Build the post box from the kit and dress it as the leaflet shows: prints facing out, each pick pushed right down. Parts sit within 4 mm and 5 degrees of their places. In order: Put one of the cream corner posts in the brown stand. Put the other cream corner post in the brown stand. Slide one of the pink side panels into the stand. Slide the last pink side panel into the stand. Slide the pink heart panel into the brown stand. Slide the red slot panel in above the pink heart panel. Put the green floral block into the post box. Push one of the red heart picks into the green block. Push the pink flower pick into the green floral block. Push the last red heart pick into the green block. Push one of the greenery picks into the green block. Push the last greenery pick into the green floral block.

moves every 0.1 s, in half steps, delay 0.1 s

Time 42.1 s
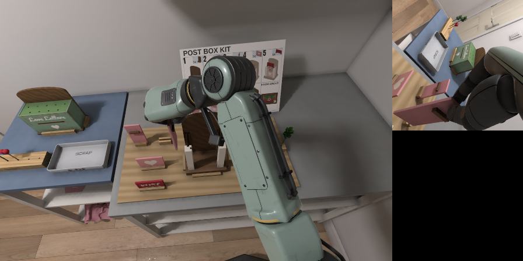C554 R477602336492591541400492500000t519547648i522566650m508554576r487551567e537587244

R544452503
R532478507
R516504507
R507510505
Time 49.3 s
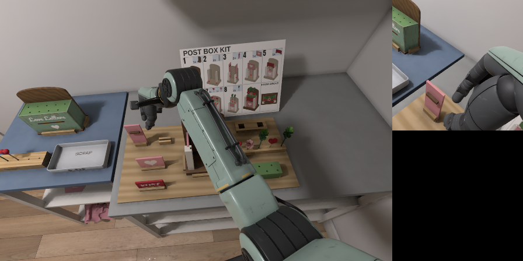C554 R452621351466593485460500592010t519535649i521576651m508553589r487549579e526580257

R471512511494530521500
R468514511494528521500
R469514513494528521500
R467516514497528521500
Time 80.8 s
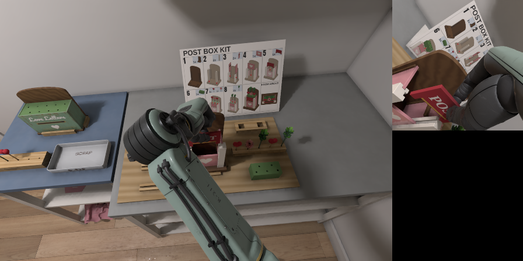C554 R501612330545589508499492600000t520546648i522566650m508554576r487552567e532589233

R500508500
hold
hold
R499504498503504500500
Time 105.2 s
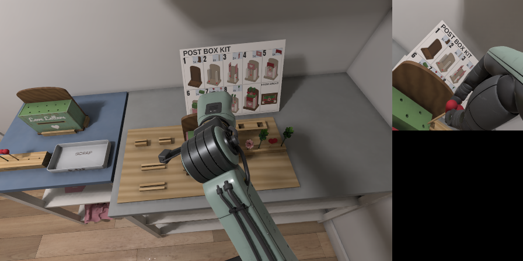C554 R508607335521592533498467594001t520541649i522567651m508554576r487551567e544592220

R501510502
R504508505
R505508506
R503506503
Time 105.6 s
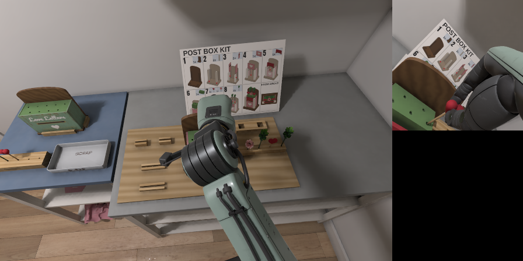C554 R508609336521592533498467594001t520541649i522567651m508554576r487551567e545593219

R500504500
R500502500
R500502500
Rt502510497
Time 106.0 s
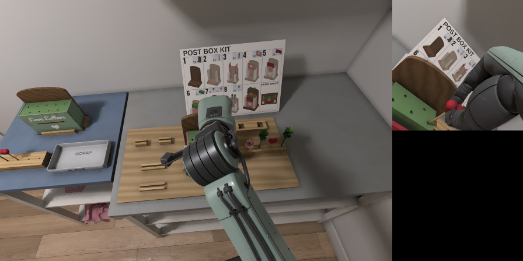C554 R509610336521592533498467594001t520541649i522567651m508554576r487551567e545593219

hold
R500502500
R501510502
R501520502
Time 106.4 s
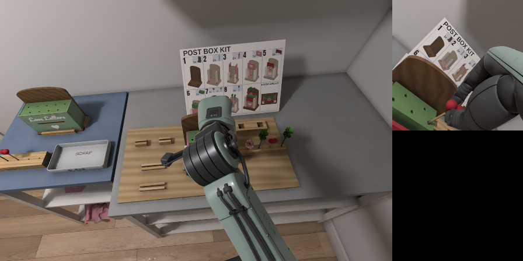C554 R509610336521592533498467594001t520541648i522567651m508554576r487551567e545593219

R501528502
R501530502
R500526500
R500518500
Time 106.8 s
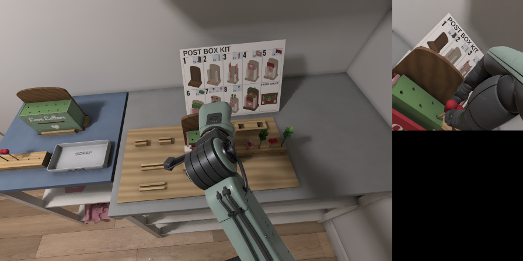C554 R509616336521592533498467594001t520541648i522567651m508554576r487551567e546593218

hold
hold
hold
Rt502507498i501492497
R500502500t500502499i500497499
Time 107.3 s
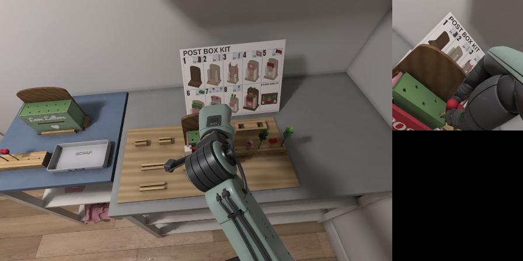C554 R509617336521592533498467594000t520542648i522568651m508554576r487551567e546593217

R500500500t500499500i500501500
hold
Rt500499500
Ri500501500
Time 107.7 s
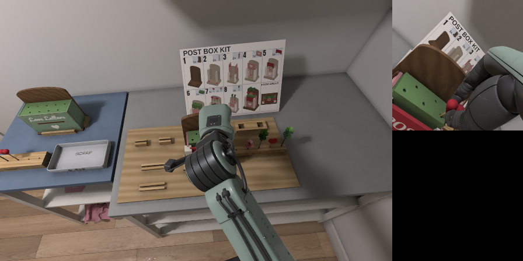C554 R509617336521592533498467594003t520540648i522570651m508554576r487551567e546593217

R500498500t501497500i500503500
Rt501493500i499509499m500499503r500499503
Rt500492500i498510499m500497505r500498507
Rt499495500i498507499m500499509r500497508
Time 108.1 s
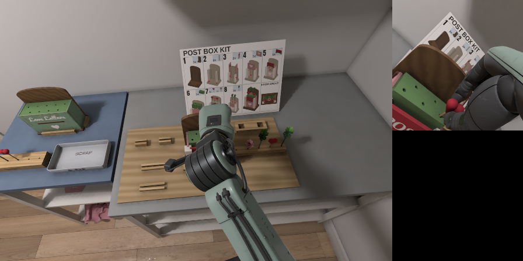C554 R509617336521592533498467594009t520536648i522575650m508553578r487551569e546593217

Rm500501506r500498508
R500492500t500501500m500500504r500499506
R500476500i500499500m500500503
R504462502499498498500t500496500i499504500m500500503
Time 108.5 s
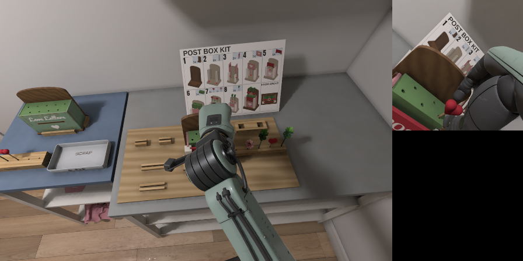C554 R509616336521592533498467594014t519532648i520580650m508552585r487548578e546593217

R511452504497494497500t500492500i499508500m500500503
R528466508496490495500m500500503
R550492516496484493500m500500502
R566518520495478488500
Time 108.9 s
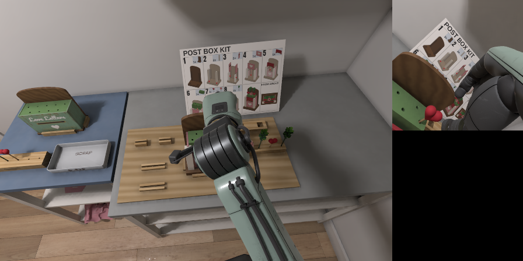C554 R513608338522592532491469595025t519526648i519587650m508552589r487548579e545593219

R569538521494472484500
R563550520494470484500
R558556517496472483500
R554560515499472483500
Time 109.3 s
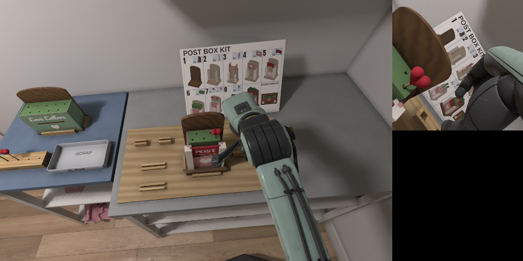C554 R528617342525591533468475592026t519525648i519588650m508552589r487548579e547593216

R548566514499470483500
R543572511499472483500
R535578510502474483500
R524574506501478486500
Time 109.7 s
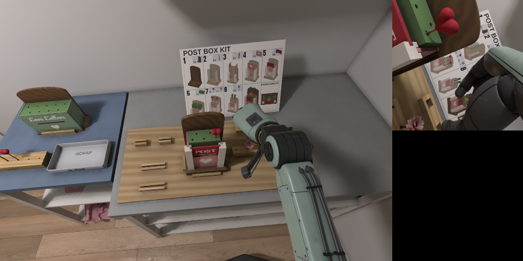C554 R538632345529588538446482582026t519525648i519588650m508552589r487548579e548593215

R513558503502486490500
R506538501502492496500
hold
hold
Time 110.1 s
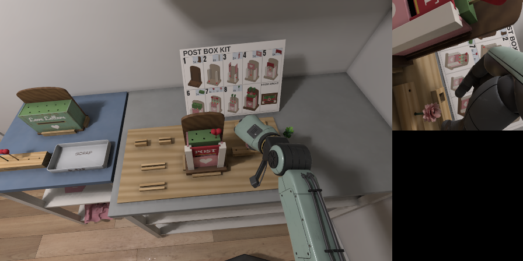C554 R541643346530585542437485577026t519525648i519588650m508552589r487548579e548593216

hold
hold
R502516499499500498500
R502530499
R502538499
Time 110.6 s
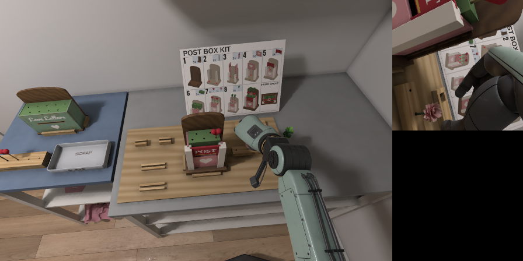C554 R541644346531586542437485577026t519525648i519588650m508552589r487548579e548593216

R502540499
R502536499502500499500
R502526499
hold
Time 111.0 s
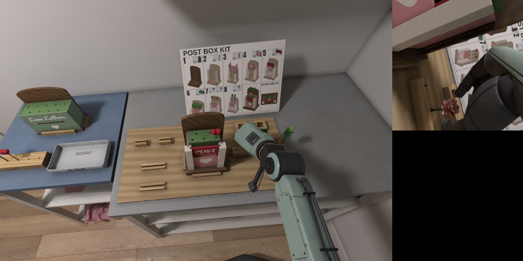C554 R541653346531585542437485577026t519525648i519588650m508552589r487548579e548593216

hold
R500500500
Rt500503500i500497500
Rt500504500i500496500
Ri500496500
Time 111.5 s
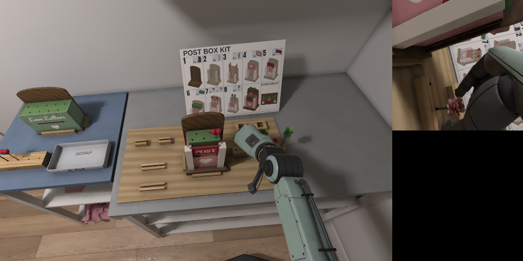C554 R541654346531585542437485576025t519525648i519588650m508552589r487548579e548593217

Rt500503500i500496500
Rt500503500i501496500
Ri501496500
Rt500503500i501496500
